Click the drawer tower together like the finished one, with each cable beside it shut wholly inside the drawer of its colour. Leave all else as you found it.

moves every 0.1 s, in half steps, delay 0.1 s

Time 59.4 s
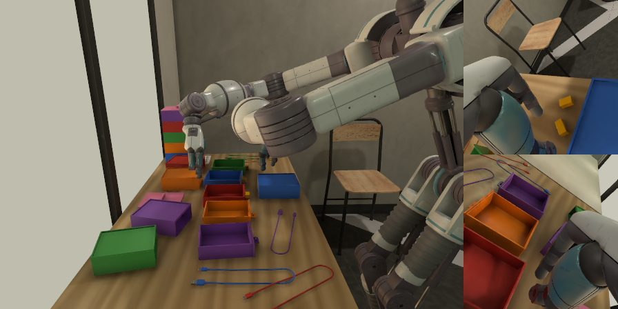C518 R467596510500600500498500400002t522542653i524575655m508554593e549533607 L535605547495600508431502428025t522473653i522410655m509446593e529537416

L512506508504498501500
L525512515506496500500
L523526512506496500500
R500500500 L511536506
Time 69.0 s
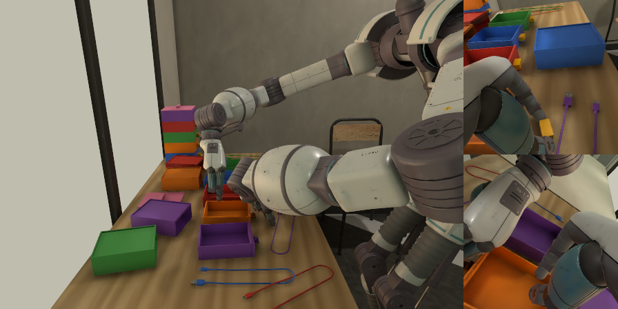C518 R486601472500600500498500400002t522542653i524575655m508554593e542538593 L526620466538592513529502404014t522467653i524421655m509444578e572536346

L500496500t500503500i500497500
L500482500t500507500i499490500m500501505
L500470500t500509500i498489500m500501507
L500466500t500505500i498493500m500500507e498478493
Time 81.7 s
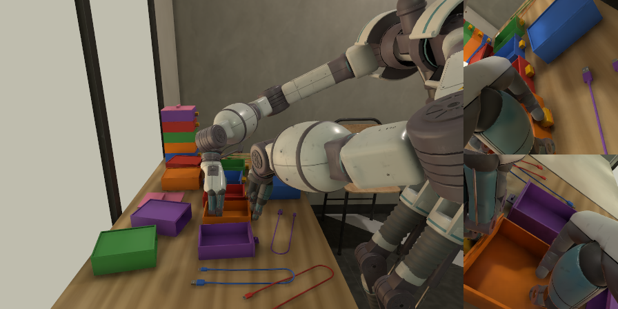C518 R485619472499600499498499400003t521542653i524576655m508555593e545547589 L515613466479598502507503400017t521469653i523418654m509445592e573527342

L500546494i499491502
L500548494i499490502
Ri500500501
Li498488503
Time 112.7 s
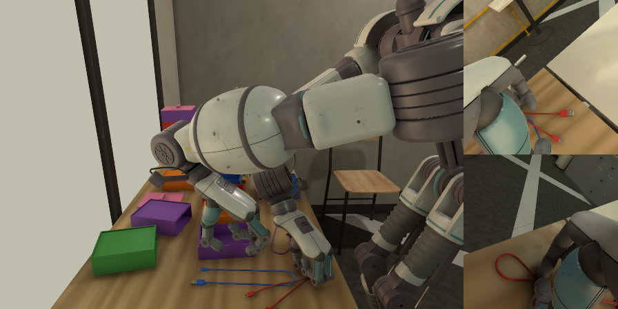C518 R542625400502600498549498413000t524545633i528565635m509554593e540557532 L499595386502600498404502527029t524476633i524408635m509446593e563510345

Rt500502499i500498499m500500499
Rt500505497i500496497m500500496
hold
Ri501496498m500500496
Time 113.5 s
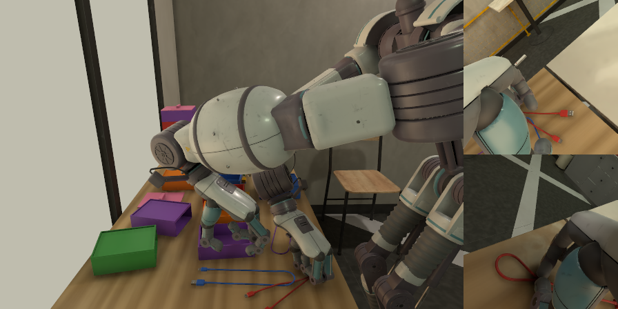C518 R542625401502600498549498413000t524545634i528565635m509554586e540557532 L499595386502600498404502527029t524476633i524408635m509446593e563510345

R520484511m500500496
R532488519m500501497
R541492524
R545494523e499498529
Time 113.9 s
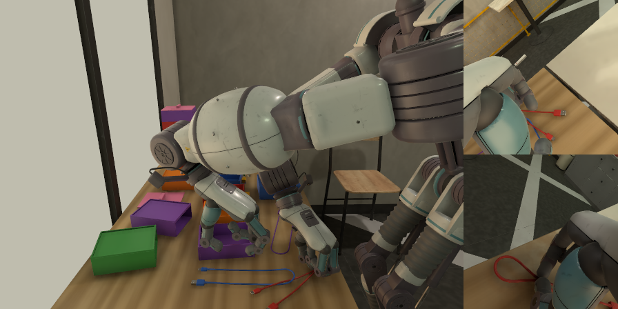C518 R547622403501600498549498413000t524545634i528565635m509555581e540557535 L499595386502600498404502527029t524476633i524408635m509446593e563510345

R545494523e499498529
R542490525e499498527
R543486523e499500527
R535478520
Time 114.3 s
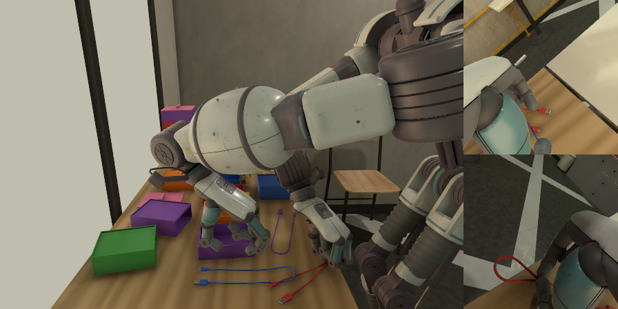C518 R556621408501600498549498413000t524545634i528565635m509555581e539557541 L499595386502600498404502527029t524476633i524408635m509446593e563510345

R530472516
R520474511
R509486505
hold
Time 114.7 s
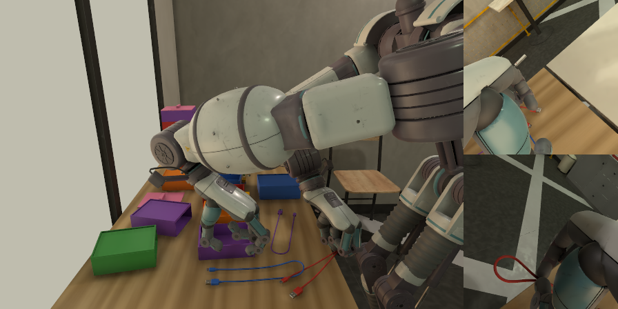C518 R562616411501600498549498413000t524545634i528565635m509555581e539555545 L499595386502600498404502527029t524476633i524408635m509446593e563510345

hold
hold
hold
R499496502
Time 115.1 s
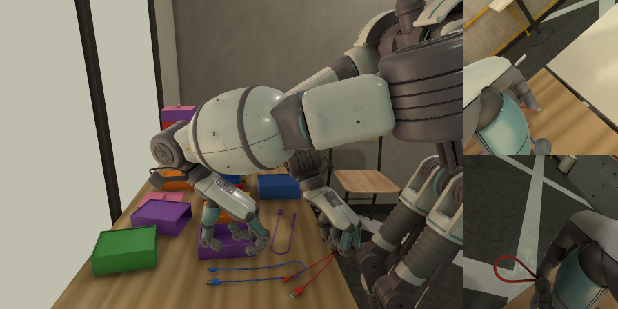C518 R562616411502600498549498413000t524545634i528565635m509555581e539555545 L499595386502600498404502527029t524476633i524408635m509446593e563510345

R501474504
R500450506
R499434508
R501434509e480464508
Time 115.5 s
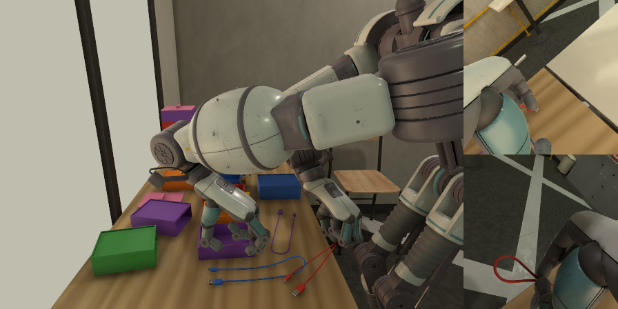C518 R562609412501600498549498413000t524545634i528565635m509555581e537553546 L499595386502600498404502527029t524476633i524408635m509446593e563510345

R501432509
R501432509
R499432508
R499430508
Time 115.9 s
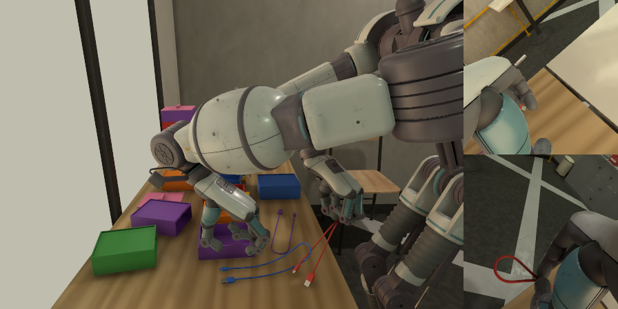C518 R562594414501600498549497413000t524545634i528565635m509555581e534546548 L499595386502600498404502527029t524476633i524408635m509446593e563510345

R499432508
R501432509e484462503
R499436508e486460504
R500442506e489466503
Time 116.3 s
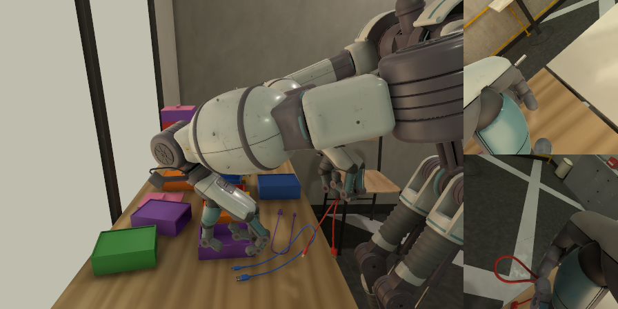C518 R562580416501600498549497413000t524545634i528565635m509555581e531539549 L499595386502600498404502527029t524476633i524408635m509446593e563510345

R501464504
hold
hold
hold
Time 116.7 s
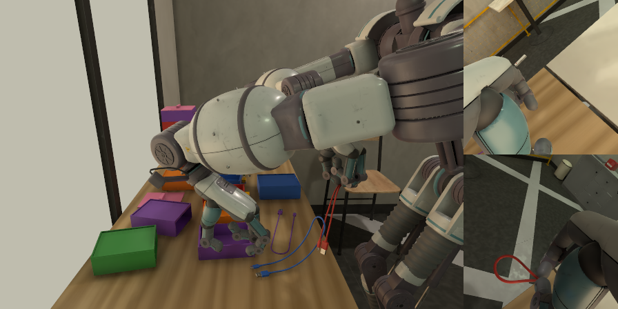C518 R562573417502600498549498413000t524545634i528565635m509555581e529534549 L499595386502600498404502527029t524476633i524408635m509446593e563510345

hold
hold
hold
hold
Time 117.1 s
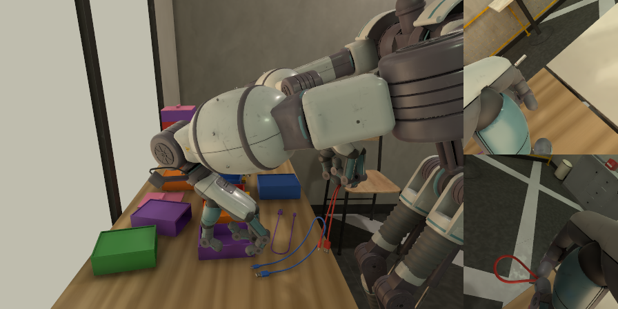C518 R562573417502600498549498413000t524545634i528565635m509555581e529534549 L499595386502600498404502527029t524476633i524408635m509446593e563510345

hold
hold
hold
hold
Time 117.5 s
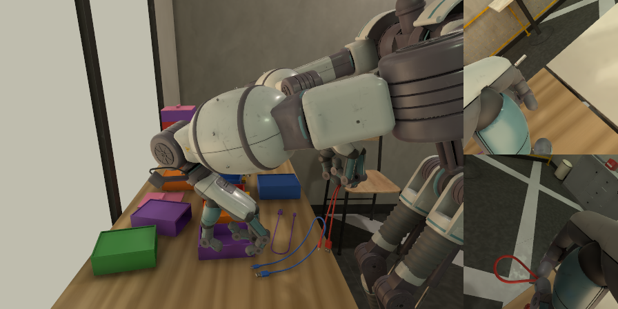C518 R562574417502600498549498413000t524545634i528565635m509555581e529534549 L499595386502600498404502527029t524476633i524408635m509446593e563510345

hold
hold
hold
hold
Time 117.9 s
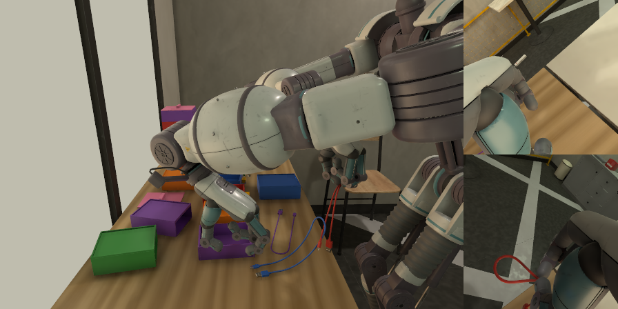C518 R562574417502600498549498413000t524545634i528565635m509555581e529534549 L499595386502600498404502527029t524476633i524408635m509446593e563510345

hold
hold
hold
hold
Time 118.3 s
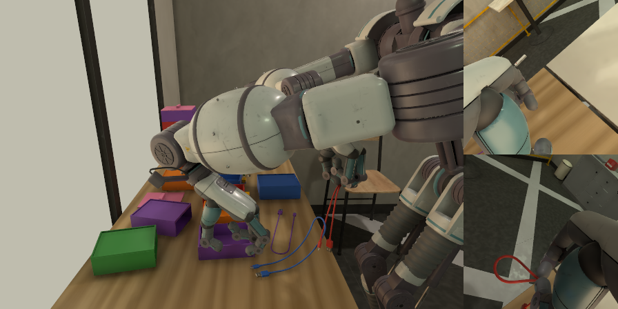C518 R562574417502600498549498413000t524545634i528565635m509555581e529534549 L499595386502600498404502527029t524476633i524408635m509446593e563510345

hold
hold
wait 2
L508516515
L516532533
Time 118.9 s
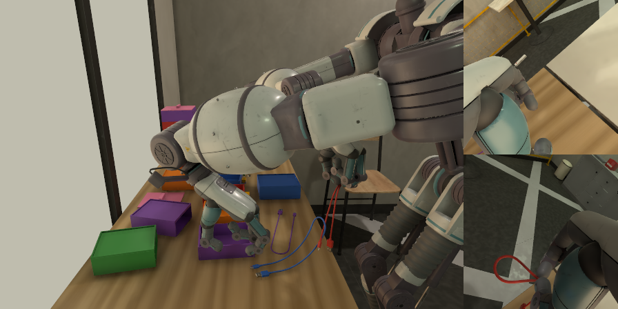C518 R562573417502600498549498413000t524545634i528565635m509555581e529534549 L499595386502600498404502527029t524476633i524408635m509446593e563510345

L523544546
L522542547
L524544548e489518513
L525544546e489516513
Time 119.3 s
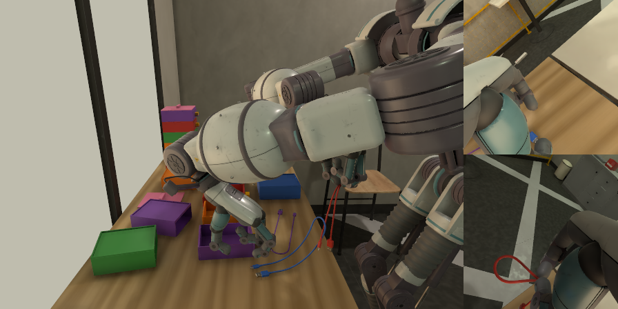C518 R562574417502600498549498413000t524545634i528565635m509555581e529534549 L504604395502600497404502527029t524476633i524408635m509446593e561514347

L523544544
L522544541
L516540533
L510534520
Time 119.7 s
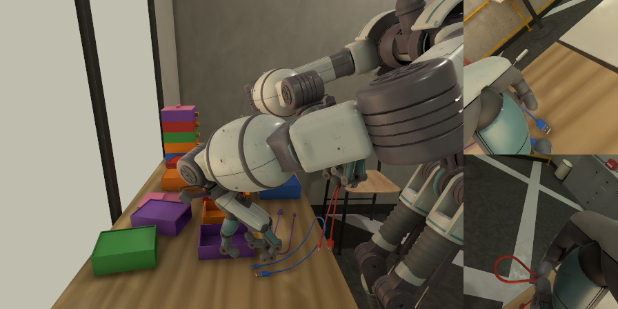C518 R562574417502600498549498413000t524545634i528565635m509555581e529534549 L508613405502600497404502527029t524476633i524408635m509446593e559518351

L506530508
L501530503
L500530500
L501528498
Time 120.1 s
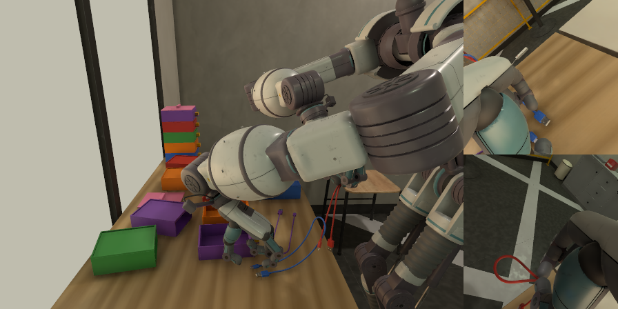C518 R562573417502600498549498413000t524545634i528565635m509555581e529534549 L509620406502600498404502527029t524476633i524408635m509446593e558522352

L501518498
hold
hold
hold
L500506506
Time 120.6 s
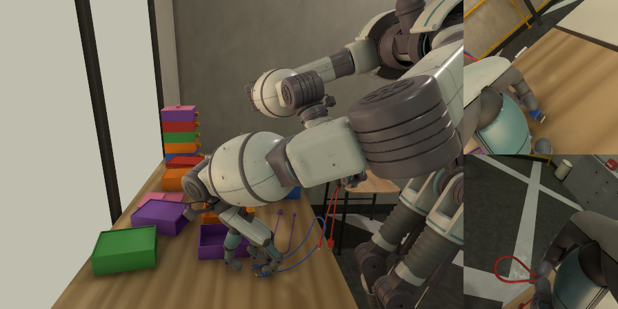C518 R562573417502600498549498413000t524545634i528565635m509555581e529534549 L509623406502600498404502527029t524476633i524408635m509446593e558524353

L499510510
L497508508
hold
L500504500
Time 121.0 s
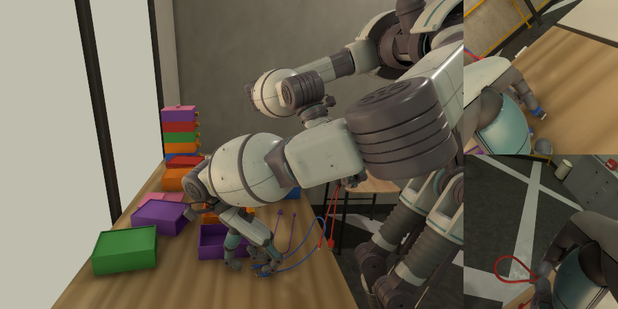C518 R562573417502600498549498413000t524545634i528565635m509555581e529534549 L509624407502600498404502527029t524476633i524408635m509446593e557525354

hold
hold
R498478499 Li500499500
R498454499
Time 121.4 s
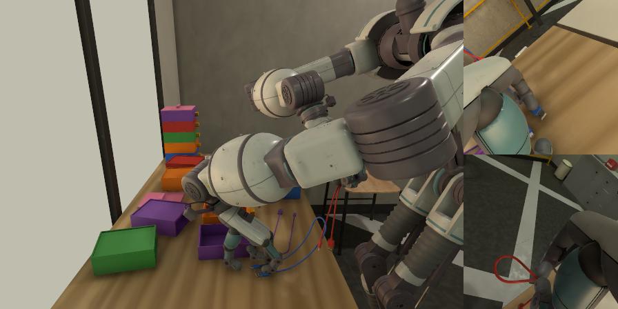C518 R562574417502600498549498413000t524545634i528565635m509555581e529534549 L509624407502600498404503527029t524476633i525408635m509446593e557525354

R498440499
R500442500 Li500499501
R500442500
R500442500
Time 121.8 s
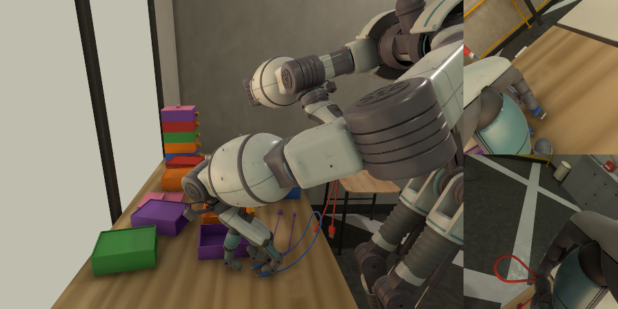C518 R562563417502600498549497413000t524545634i528565635m509555581e527529548 L509624407502600498404503527029t524476633i525408634m509446593e557525354

R498442499e489462494
R498442499 Le498494499
R499442497
R501450498500500500500
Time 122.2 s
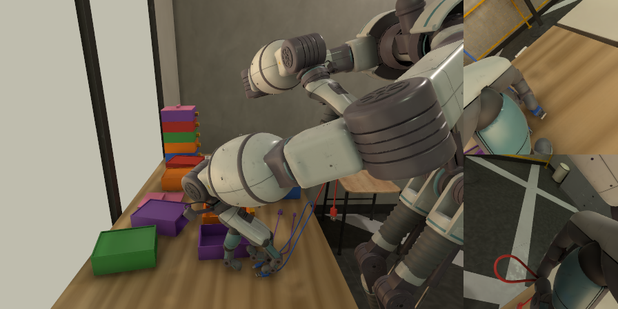C518 R562550417501600498549497413000t524545634i528565635m509555581e525521547 L509624407502600498404503527029t524476633i525408635m509446593e557524354

R500470500 Li499499502
hold
R498500499
hold
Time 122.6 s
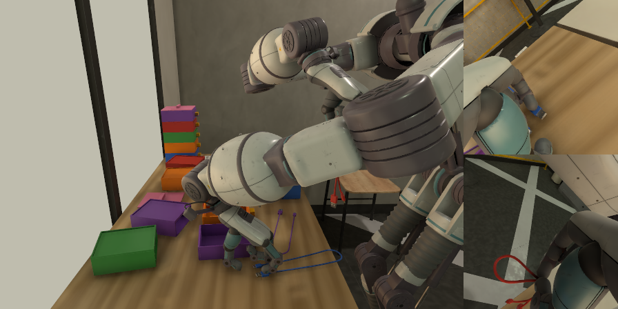C518 R563544417501600498549497413000t524545634i528565635m509555581e524518546 L509624407502600498404503527029t524476633i525408635m509446593e557524354

Li499498501
hold
hold
hold
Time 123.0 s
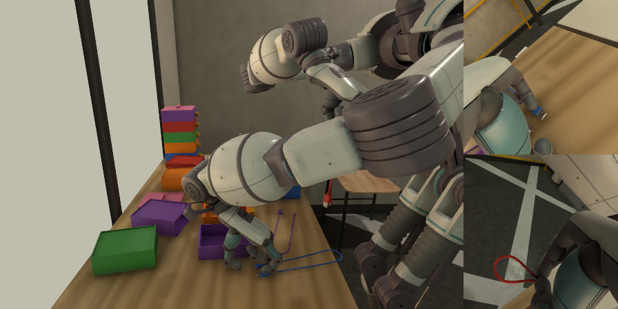C518 R562544417501600498549497413000t524545634i528565635m509555581e524518546 L509624407502600498404503527029t524476633i524408635m509446593e557524354

Li499498501
hold
hold
hold
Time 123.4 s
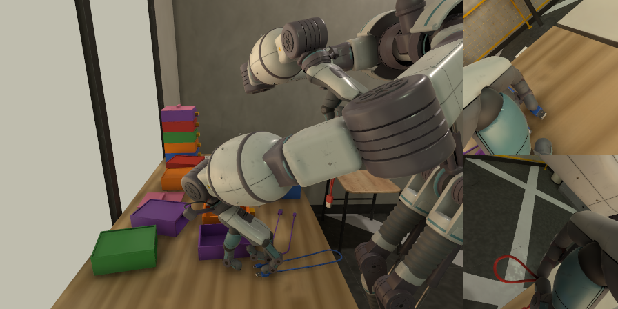C518 R562544417501600498549497413000t524545634i528565635m509555581e524518546 L509624407502600498404503527029t524476633i524408635m509446593e557524354

hold
Li499497501
hold
hold
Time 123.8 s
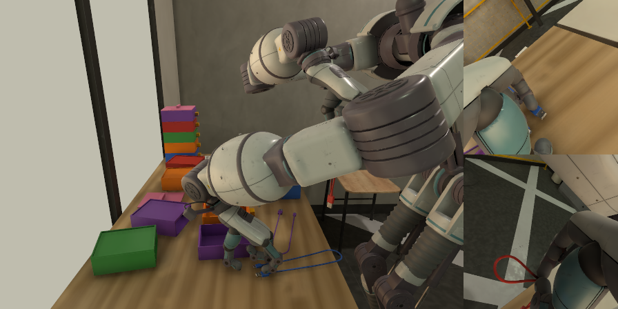C518 R562544417501600498549497413000t524545634i528565635m509555581e524518546 L509624407502600498404503527029t524476633i524408635m509446593e557524354

R485506527500506500500 L500480500
R468514557500510500500 L500456500
R456518580500514500500 L499436502i500501500
R454520588500514500500e517508601 L501432503
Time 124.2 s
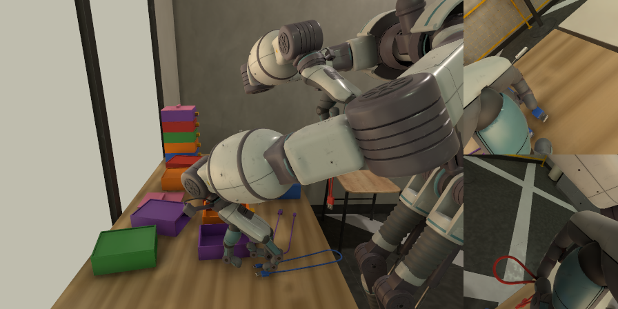C518 R559545422501600498546498411000t524545634i528565635m509555581e525519553 L509620407502600498404502527030t524476633i524405636m509446593e557522353

R451522591502514501500 L499438502
R449522591502516501500 L500450500i500501499
R450524589503516499500 L503474499e499484496
R449522591503516499500
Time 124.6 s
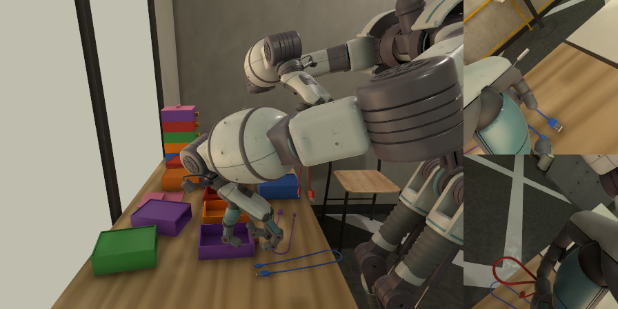C518 R549549441501600498536498407000t524545634i528565635m509555581e530521575 L509607408501600498404502527029t524476633i524407636m509446593e559517350

R451522591502516501500
R449522591502516501500e543500592
R451522591502516501500e545498587
R449522591502516501500e548498583 L500500500
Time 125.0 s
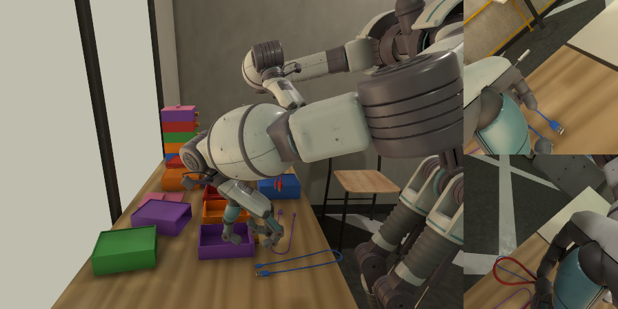C518 R538554460501600498525498403000t524545634i528565635m509555581e538523595 L509606408502600498404502527029t524476633i524407635m509446593e559516350

R451524589502516501500 L500500500
R449520591502516501500
R449522591503516499500
R449524591503516499500
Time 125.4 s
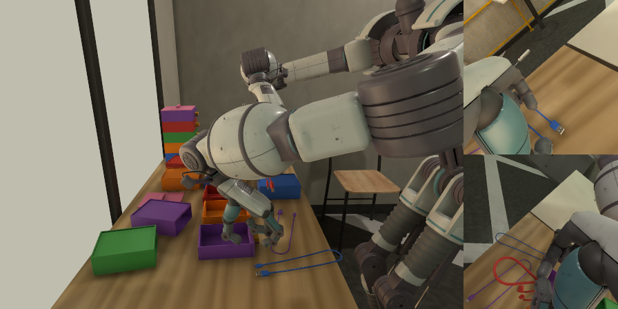C518 R527558479500600499513499401000t524545634i528565635m509555581e549524612 L509605408502600498404502527029t524476633i524407635m509446593e559516350

R451522589502514501500e552492559
R452520587502514501500e551490555
R457518578502514501500e544492546
R464518564502512501500e535496535
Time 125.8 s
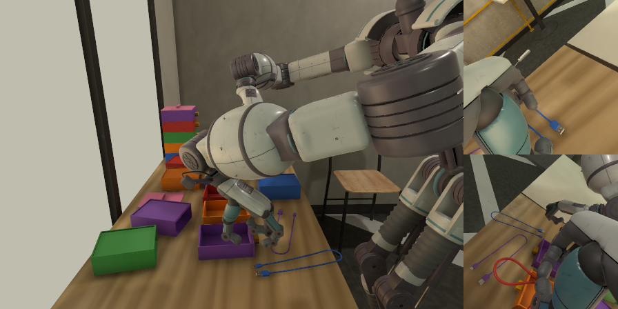C518 R517563498500600500502500400000t524545634i528565635m509555581e560523625 L509605408502600498404502527029t524476633i524407635m509446593e559515350

R479510537
hold
R501502498
hold
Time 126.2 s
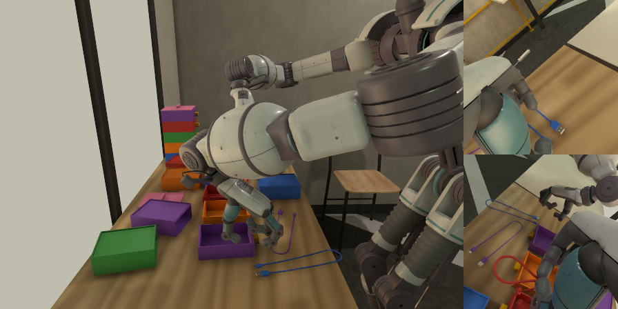C518 R512565507500600500497500400000t524545634i528565635m509555581e565522630 L509605408502600498404502527029t524476633i524407635m509446593e559516350

hold
hold
hold
hold
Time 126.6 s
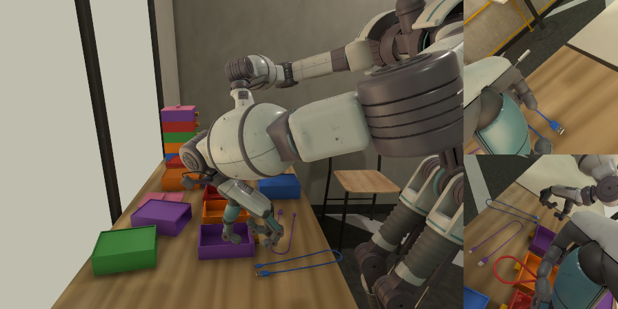C518 R512565507500600500497500400000t524545634i528565635m509555581e565522629 L509606408502600498404502527029t524476633i524407635m509446593e559516350

hold
hold
hold
hold
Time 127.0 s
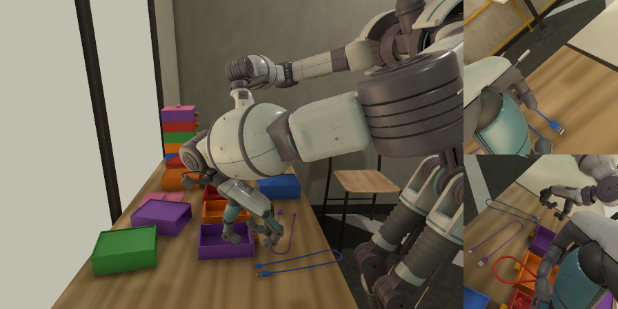C518 R512565507500600500497500400000t524545634i528565635m509555581e565522629 L509606408502600498404502527029t524476633i524407635m509446593e559516350

hold
hold
hold
hold
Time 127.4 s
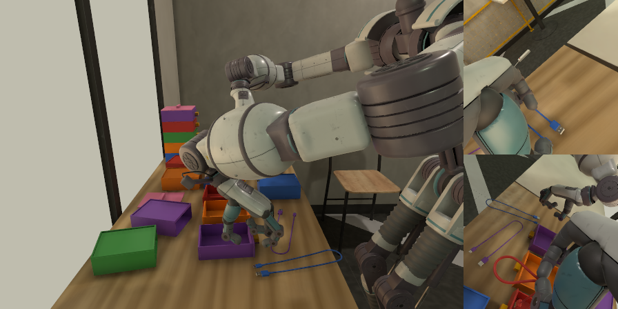C518 R512565507500600500497500400000t524545634i528565635m509555581e565522629 L509606408502600498404502527029t524476633i524407635m509446593e559516350

R500504500
R494522498500502500500
R491544497
R491560497
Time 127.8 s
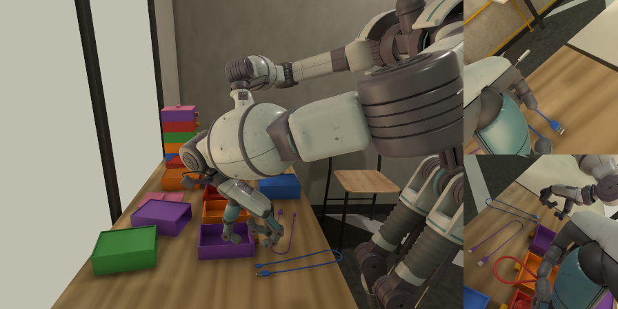C518 R512567506500600500496500400000t524545634i528565635m509555581e565523629 L509605408502600498404502527029t524476633i524407635m509446593e559516350

R490562499
R484560499497500501500
R477558501e499520491
R466550501
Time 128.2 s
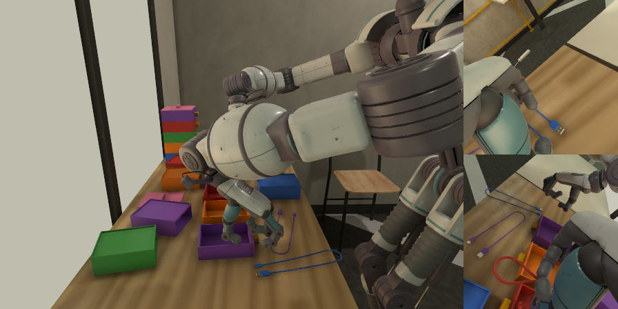C518 R509579506500600500496500400000t524545634i528565635m509555581e565529628 L509606408502600498404502527029t524476633i524407635m509446593e559516350

R458544501
R451540501
R449538502
R446538503
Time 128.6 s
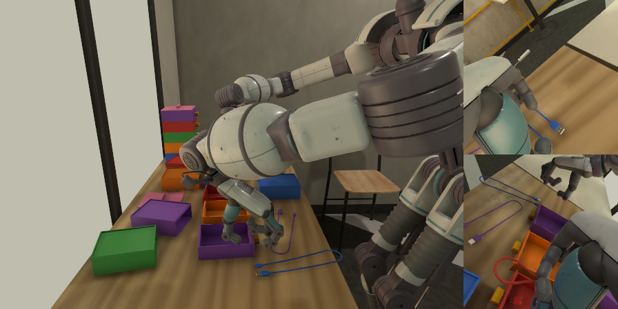C518 R501589506501600499496499400000t524545634i528565635m509555581e563533624 L509606408502600498404502527029t524476633i524407635m509446593e559516350

R449540502
R453542501
R460544501
R468548502e488514479
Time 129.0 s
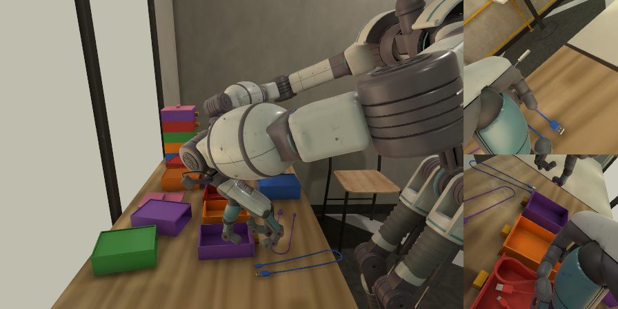C518 R490598507501600499496499400000t524545634i528565635m509555581e559537618 L509606408502600498404502527029t524476633i524407635m509446593e559516350

R475550500
R478550501 L500500500
R483550501
R485544499
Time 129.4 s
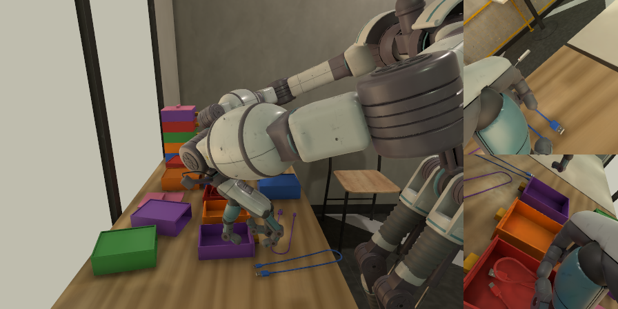C518 R484608507501600499496499400000t524545634i528565635m509555581e558541614 L509606408502600498404502527029t524476633i524407635m509446593e559516350

R489536501
R496532501
R498532499
R500532500
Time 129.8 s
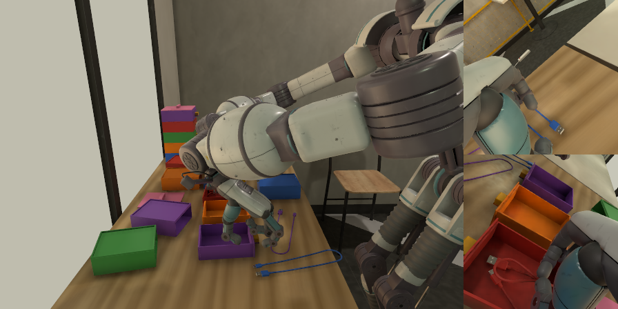C518 R481616507500600499496499400000t524545634i528565635m509555581e557545611 L509606408502600498404502527029t524476633i524407635m509446593e559516350

R500528500e500506494
R500518500
R500504500
R502492501
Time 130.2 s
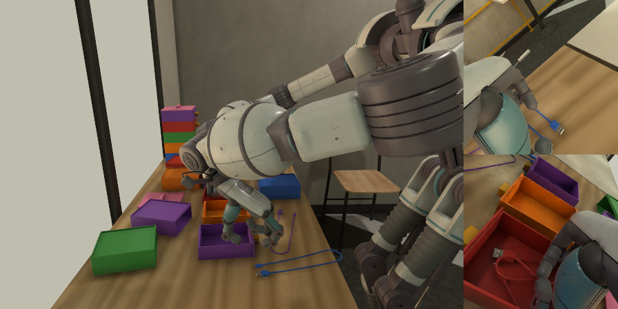C518 R481622507500600499496499400000t524545634i528565635m509555581e558547609 L509605408502600498404502527029t524476633i524407635m509446593e559516350

R500482500
R498476499
R500478500
R500484500
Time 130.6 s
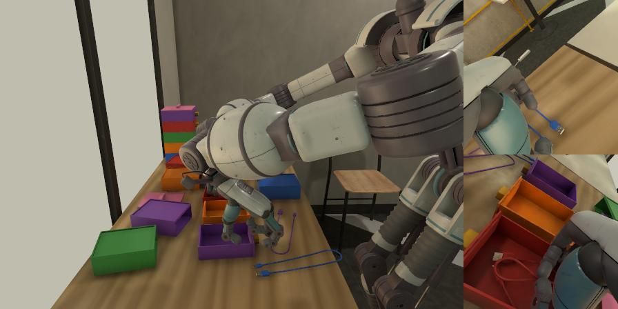C518 R481619507500600499496499400000t524545634i528565635m509555581e558546610 L509606408502600498404502527029t524476633i524407635m509446593e559516350

Rt501504498
Rt501500499i500502499m500499503
Rt500492500i498512500m500500507
Rt500487500i497519500m500500507
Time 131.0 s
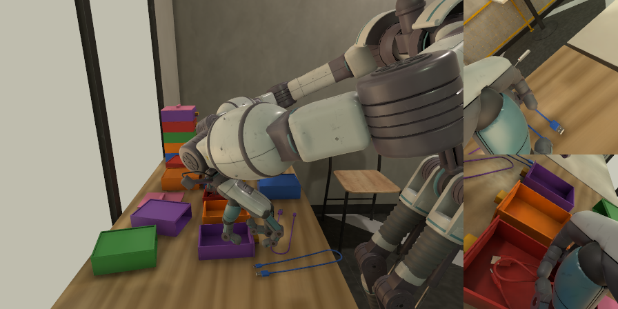C518 R481617507500600499496499400000t524545633i528565635m509555582e558545611 L509606408502600498404502527029t524476633i524407635m509446593e559516350

Rt500487501m500501508
Ri499509500m500499506
Rt500497500
Ri500502500
